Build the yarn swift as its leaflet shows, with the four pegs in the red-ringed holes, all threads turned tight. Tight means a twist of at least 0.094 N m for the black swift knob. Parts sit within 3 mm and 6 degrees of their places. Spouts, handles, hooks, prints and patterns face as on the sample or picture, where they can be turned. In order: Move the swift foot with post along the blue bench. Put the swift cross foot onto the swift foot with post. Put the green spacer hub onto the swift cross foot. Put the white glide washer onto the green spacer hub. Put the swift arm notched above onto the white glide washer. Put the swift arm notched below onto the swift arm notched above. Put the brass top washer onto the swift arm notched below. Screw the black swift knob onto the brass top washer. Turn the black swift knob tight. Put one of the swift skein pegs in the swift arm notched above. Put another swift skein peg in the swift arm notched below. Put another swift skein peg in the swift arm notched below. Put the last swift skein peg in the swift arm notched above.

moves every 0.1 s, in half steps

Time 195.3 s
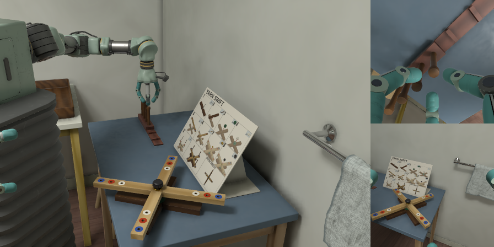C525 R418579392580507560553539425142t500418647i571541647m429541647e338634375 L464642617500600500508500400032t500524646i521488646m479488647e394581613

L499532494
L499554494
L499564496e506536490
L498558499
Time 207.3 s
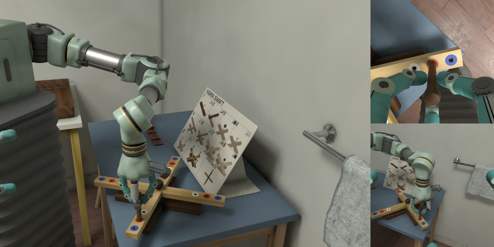C525 R418579391580507560553539425142t500418647i571541647m429541647e339634375 L472646441502600501500501400016t500516645i515492645m488493645e477579511

Lt500507501i506497501
hold
hold
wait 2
L499480502t500502500i502499500m498499500
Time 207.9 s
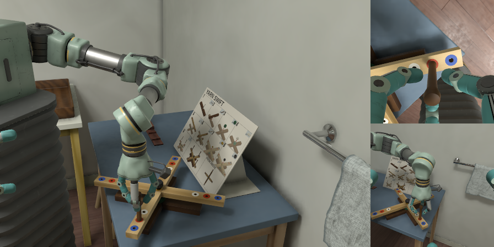C525 R418579391580507560553539425142t500418647i571541647m429541647e339634375 L472646441502600501500501400029t500522646i520489646m481488646e477579511

L499460502
L498428509503500497500i501499500
L497408519507500494500
L494410543515500486500
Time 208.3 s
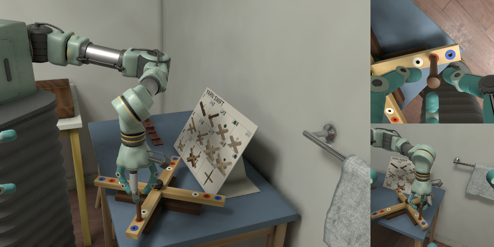C525 R418579391580507560553539425142t500418647i571541647m429541647e339634375 L472637442503600502500502400033t500524646i521488647m479488646e478572511

L494428565524498480500
L492450584531498476500
L493462595535498475500e501440504
Re500498498 L491470603537498476500
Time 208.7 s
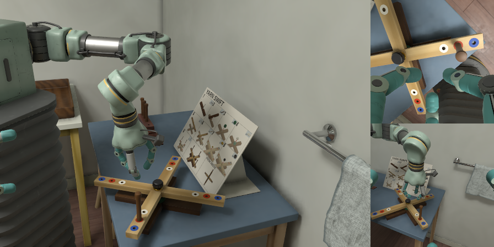C525 R418579391580507560553539425142t500418647i571541647m429541647e339635375 L471627454515597517502517401033t500524646i521488647m479487646e479560512

L492476607538498480500
L491476614537496484500
L492482617538496488500
L492486622538494495500
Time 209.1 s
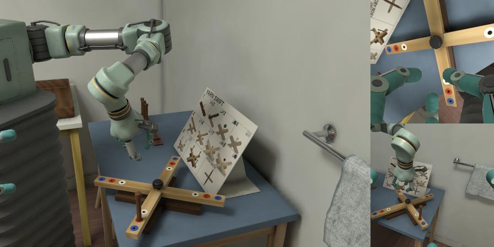C525 R418579391580507560553539425142t500418647i571541647m429541647e338634375 L470623473524590537506537407033t500524646i521488647m479487646e479551514

L494486623537494499500e502478541
L492488626534492506500e501484551
L493490628530492511500
L493492630527490516500
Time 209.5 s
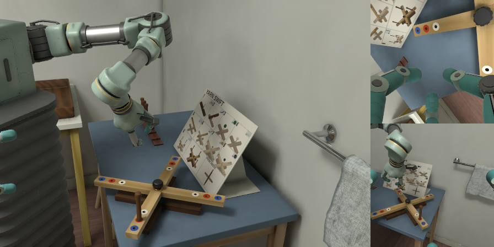C525 R418579391580507560553539425142t500418647i571541647m429541647e338635374 L469621493521581555509554416033t500524646i521488647m479487646e479548523

L494490631521490519500
L494492633517488525500
L494494633513488528500
L494496633507488529500
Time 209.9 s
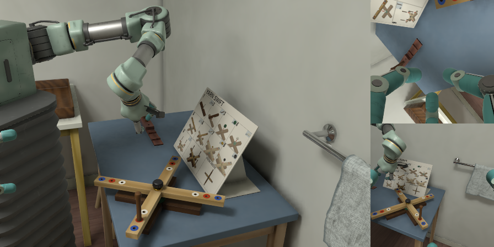C525 R418579392580507560553539425142t500418647i571541647m429541647e339635374 L468620515507577564506564423033t500524646i521488647m479487646e478546540

L494498631503488530500
L494500631499488529500
L496502631497488530500
L494502631495488528500
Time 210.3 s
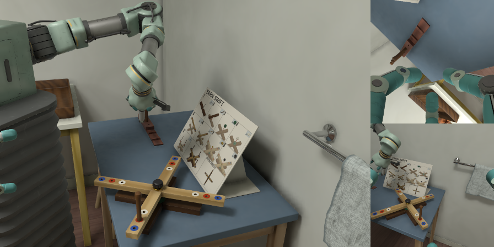C525 R418579392580507560553539425142t500418647i571541647m429541647e339635374 L467620537489576564500565424033t500524646i521488647m479487646e470545562

L494502631492488527500e428518630
L494504633487488524500e415530631
L495504635485490522500e403544630
L493506636480490518500e388560627
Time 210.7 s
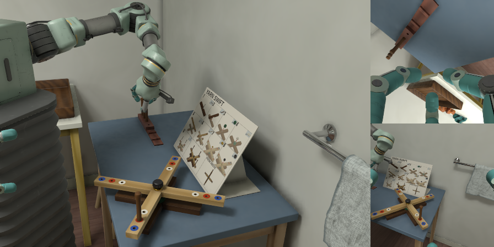C525 R418579392580507560553539425142t500418647i571541647m429541647e338634374 L466621559474577558497559419033t500524646i521488647m479487646e456548585

L492508630478492512500e382580614
L491508605479494507500
L492506576484496504500
L493504555488498501500
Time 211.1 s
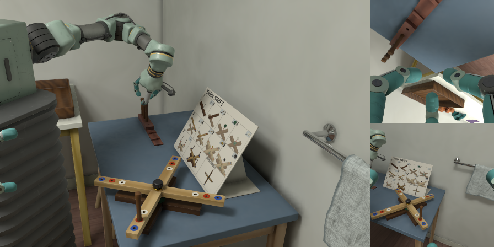C525 R418579392580507560553539425142t500418647i571541647m429541647e339634374 L464623577467582546497548412033t500524646i521488647m479487646e438561601

L495502545489500499500
L495500545491500498500e459512525
L494500551489498497500e455504526
L494504574482498494500e432504534
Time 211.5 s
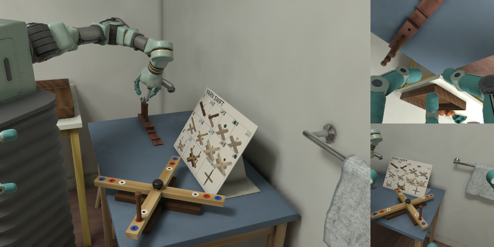C525 R418579392580507560553539425142t500418647i571541647m429541647e338634375 L464624584467585541498543410033t500524646i521488647m479487646e430565606

L491510597475496490500e409512539
L490514614469496485500e396514539
L489518618468498479500e389506536
L490520614469498475500e398504528
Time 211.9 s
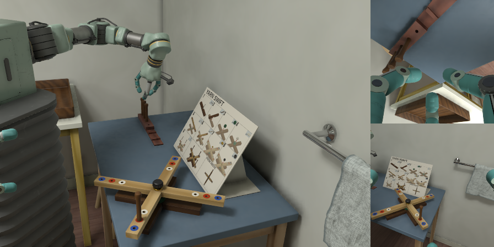C525 R418579392580507560553539425142t500418647i571541647m429541647e338634374 L463627601472593525503527404033t500524646i521488647m479487646e414567612

L490524608470498470500e400512521
L492526601471498468500
L490534593471498466500
L491546581476500469500
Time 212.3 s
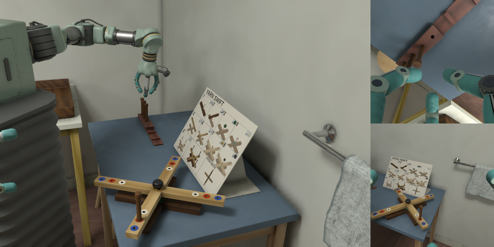C525 R418579392580507560553539425142t500418647i571541647m429541647e339634374 L462632618488599508507509401033t500524646i521488647m479487646e399570615

L491552562481500474500
L495550536
L496540517496500491500
L499522502
